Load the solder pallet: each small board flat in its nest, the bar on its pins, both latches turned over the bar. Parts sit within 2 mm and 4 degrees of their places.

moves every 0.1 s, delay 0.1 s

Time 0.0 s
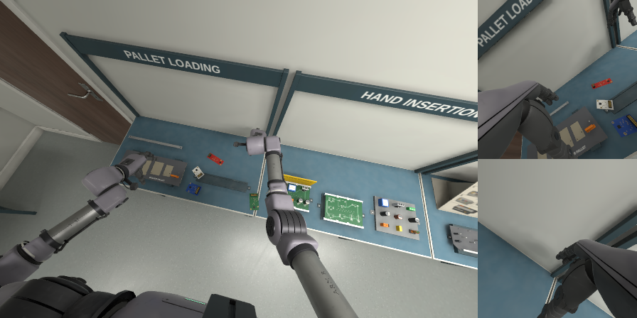C569 R516701352500600500522500597096t515488623i526605624m505606625r484606622l460602603e531630251 L398681310500600500478500403096t515512623i526395624m505394625r484394622l460398603e361606215

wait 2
Lr501511501l500502501
Lr504542494l505524507
Lr505563467l511553495
Lr503549448l512559467
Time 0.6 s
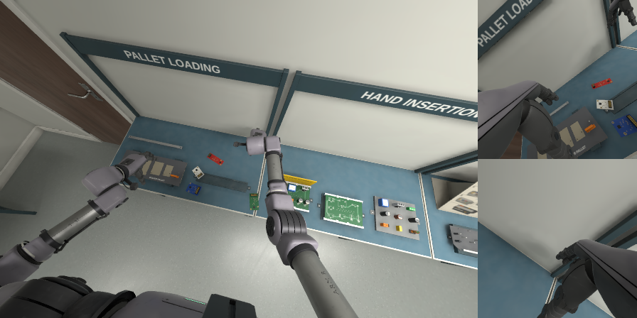C569 R516701352500600500522500597096t515488623i526605624m505606625r484606622l460602603e531630251 L398681310500600500478500403096t515512623i526395624m505394625r487425620l464414609e361606215

Lr501520458l507536454
Lr500503480l501509467
Lr500501493l499499486
Lr500500495l500499494
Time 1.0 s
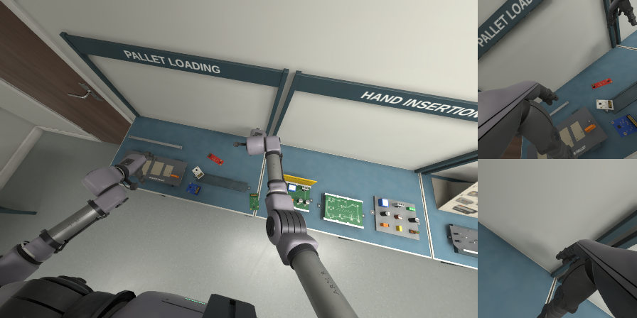C569 R516701352500600500522500597096t515488623i526605624m505606625r484606622l460602603e531630251 L398681310500600500478500403096t515512623i526395624m505394625r489461569l473462563e361606215

R507496500502501500500 L503502499500502500500t500496501i500503501m500504500
R517491501505503499500 L508504497500506500500t500493501i499507501m500507500
R532485500508506497500 L516509494500513500500t500491501i499510501m500510500
R543480499511508496500 L522512492500519500500t500490500i499510500m500510500
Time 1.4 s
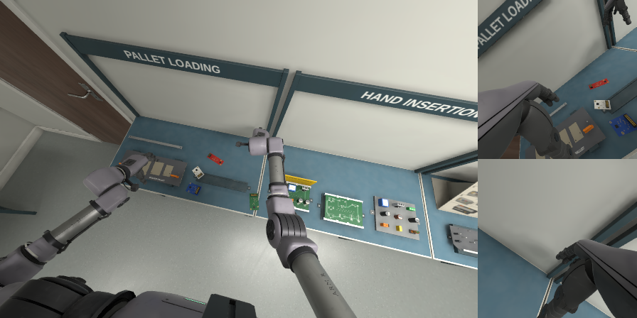C569 R521699352501600504525496597096t515488623i526605624m505606625r484606622l460602603e531632248 L400682309500600500472500404092t515507624i525401626m505399625r489460566l473462560e362608215

R551479493512509495500 L531517489500525500500t500490500i499509500m500511500
R552483484511509495500 L537520487500530500500t500489500i499510500m500511500
R550486474509508494500 L543523485500535500500t500489500i499510500m500511500
R547488466508507493500 L545524485500537500500t500489500i499510500m500511500
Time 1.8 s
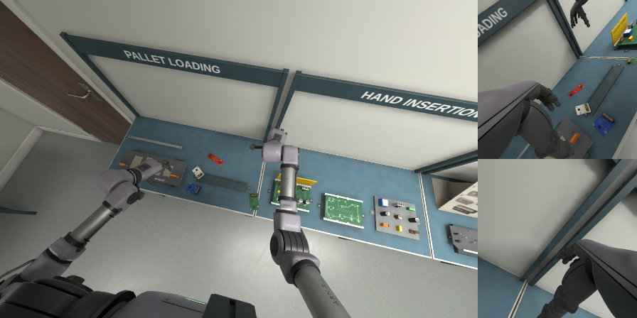C569 R541691348509598519536479591096t515488623i526605624m505606625r484606622l460602603e534640237 L413690304500600500439500421065t515494624i524414626m505413625r489460566l473462560e370619212

R543488462507507493500 L545524485500537500500t500489500i499510500m500511500
R540487459507506492500 L543523485500537500500t500490500i499510500m500511500
R536486457506505492500 L538520486500533500500t500490500i499511500m500510500
R532485454505504492500 L532517488500528500500t500492500i499506500m500505500
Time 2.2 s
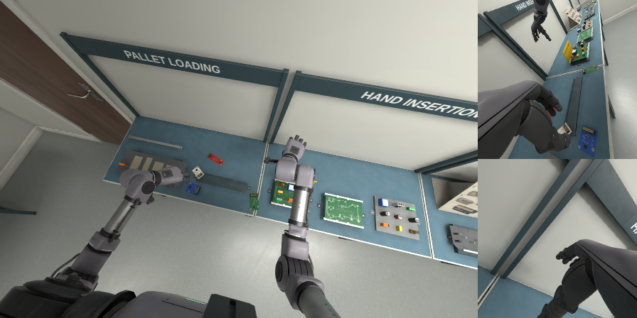C569 R559685333521594528541466585096t515488623i526605624m505606625r484606622l460602603e538648218 L431699298500600501408500461038t515480624i523427626m505427625r489460566l473462560e388636213

R528482451505503492500 L524513491499521500500t500497500i500504500m500504500
R524479450505502491500 L516509494499514500500m500501500
R518477450505500491500 L508505497500507501500t500497499i500504499m500503499r500500499l500500499
R514475449504499492500 L503503499500503501500t500499500i500501500m500501500r500500499
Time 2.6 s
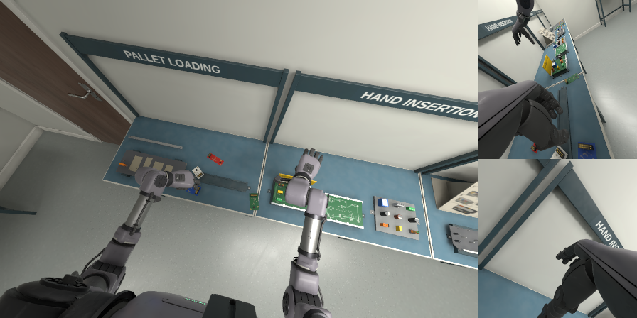C569 R570677313532588534539455580096t515488623i526605624m505606625r484606622l460602603e542652197 L440704294500600500401500487028t515475624i522432626m505432625r489460566l473462560e401644216

R509473449504499492500 Lt500499500r500500501
R504471450503498492500 Li500499500m500499500r500500501
R501475457503498494500
R501479467502498495500 Ll500500501
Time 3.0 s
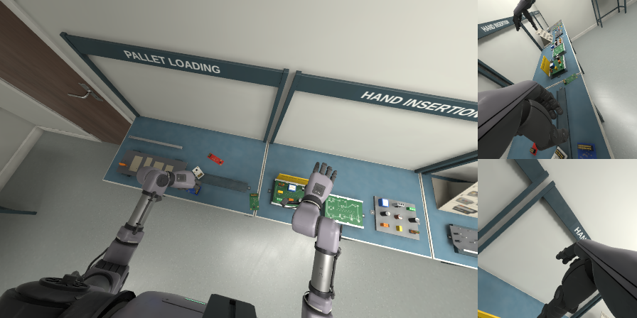C569 R573665293541582540531447579096t515488623i526605624m505606625r484606622l460602603e547649175 L441705294500600500401500488026t515474624i522433626m505433625r489460566l473462559e403645216

R500488482501499497500
R500495493
hold
hold
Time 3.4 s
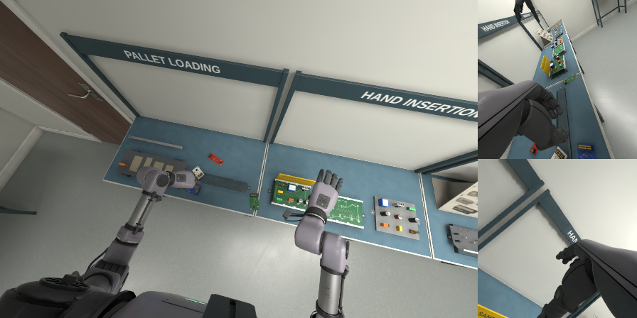C569 R574661286543580541528444578096t515488623i526605624m505606625r484606622l460602603e551646165 L441705294500600500401500488026t515474624i522433625m505433625r489460566l473462560e403645216

hold
B499503497
B498510490
B497521479
B495532467
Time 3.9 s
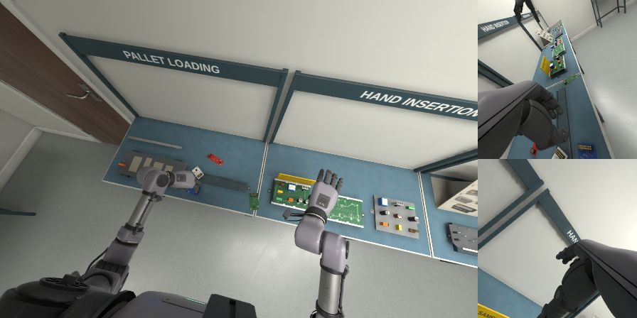C569 R574661286543580541529444578096t515488623i526605624m505606625r484606622l460602603e550646165 L441705295500600500401500488026t515474624i522433625m505432625r489460566l473462560e403645217

B494542457
B493550449
R499500500 B493558441
B492564435
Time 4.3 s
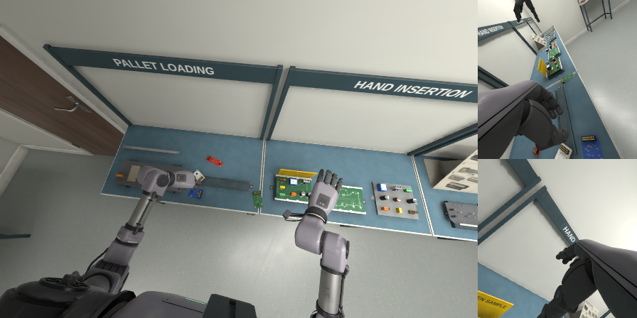C569 R576662284544580541530445578096t515488623i526605624m505606625r484606622l460602603e551648163 L444707294500600500401500490026t515474624i522433625m505432625r489460566l473462560e405647217

B492569429
B492571427
B492571427
B492571426
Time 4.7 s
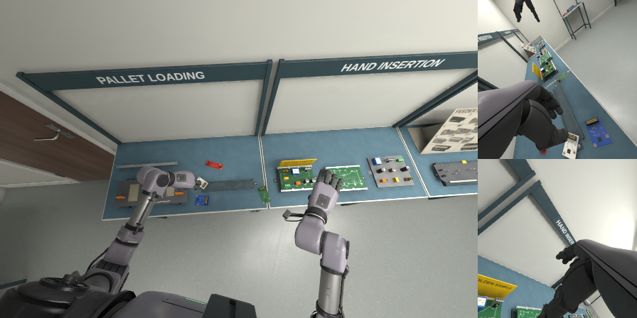C569 R576662283544580540530445578096t515488623i526605624m505606625r484606622l460602603e551647162 L444706294499600500400499490026t515474624i522433625m505432625r489460566l473462560e405646217

B492567431
B492563435
B492559439
B493552447
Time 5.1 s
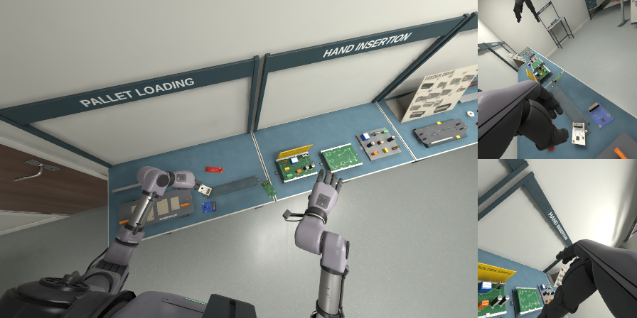C568 R575659284544580540531444577096t515488623i526605624m505606625r484606622l460602603e548644163 L443703296500600500400500491026t515474624i522433625m505432625r489460566l473462560e403643219

B494542457
B496533466
B497523476
B498512488
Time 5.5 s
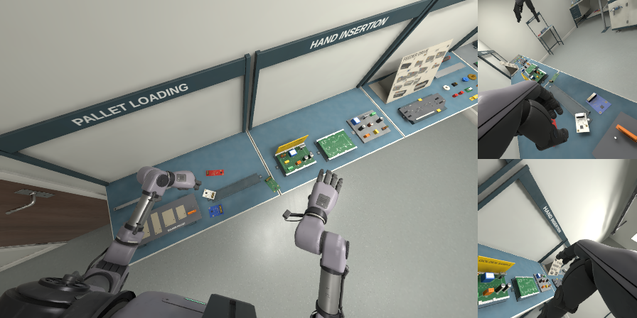C569 R578659289543580542528445578096t515488623i526605624m505606625r484606622l460602603e556644168 L445703297499600500401499488026t515474624i522433625m505432625r489460566l473462560e409643219

hold
hold
hold
hold
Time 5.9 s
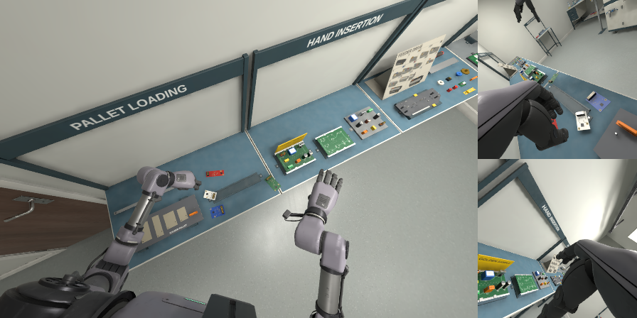C569 R576661285543580541528444578096t515488623i526605624m505606625r484606622l460602603e553646163 L443705293500600500401500488026t515474624i522433625m505432625r489460566l473462560e406645215

hold
hold
R500502500 L500502500
R500508500e500508500 L500508500e500508500
R500516500e500517500 L500516500e500517500
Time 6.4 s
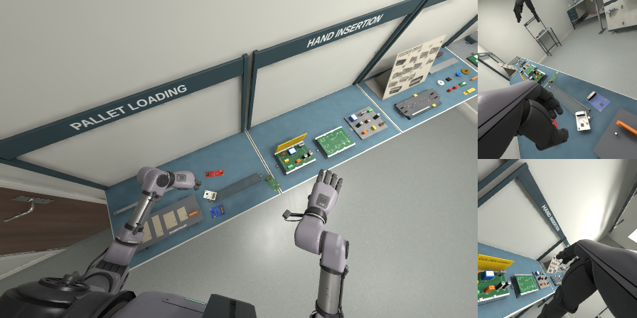C569 R577660285543580542528444578096t515488623i526605624m505606625r484606622l460602603e555645163 L444705292500600500401500487026t515474624i522433625m505432625r489460566l473462560e407644213

R500524500e500523500 L500523500e500523500
R500528500e498523499 L500528500e502524500
R500527500e498522499 L500527500e502524500
R500523500e500522500 L500523500e501522500
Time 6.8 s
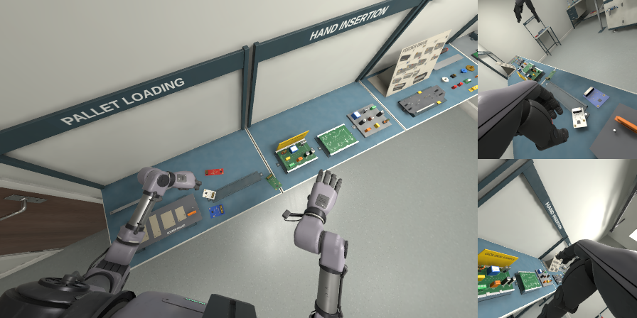C569 R575665285543580541528445578096t515488623i526605624m505606625r484606622l460602603e552647164 L443709293500600500401500488026t515474624i522433625m505432625r489460566l473462560e406646215

R500520500e501522500 L500520500e499521500
R500521500e500522500 L500521500e499522500
R500523500e500523500 L500523500e500523500
R500523500e500523500 L500523500e500523500
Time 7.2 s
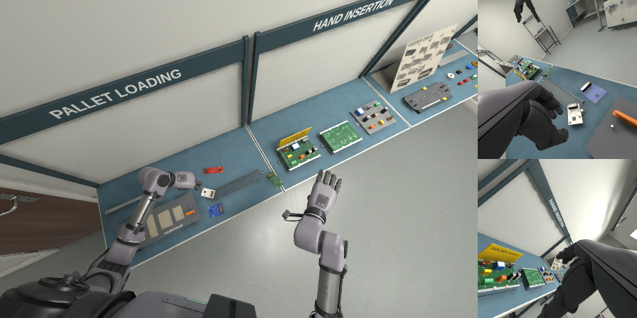C569 R578666284543580541529444578096t515488623i526605624m505606625r484606622l460602603e553649162 L445710292500600500401500488026t515474624i522433625m505432625r489460566l473462560e408648215

R500521500e500522500 L500521500e499522500
R500516500e502522501 L500516500e497520499
Re502514501 L499508500e497513500
R500502500
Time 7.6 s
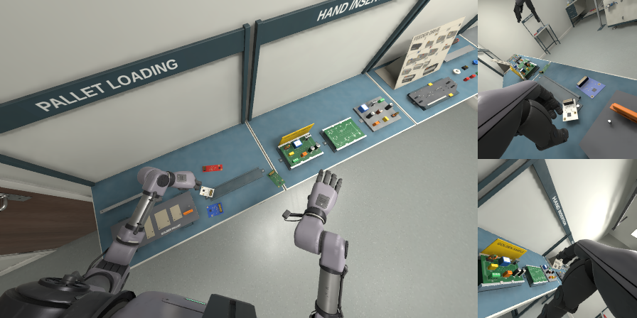C568 R576662286543580542528444578096t515488623i526605624m505606625r484606622l460602603e553646164 L443706293500600500401500488026t515474624i522433625m505432625r489460566l473462560e407645215

hold
hold
hold
L504500510
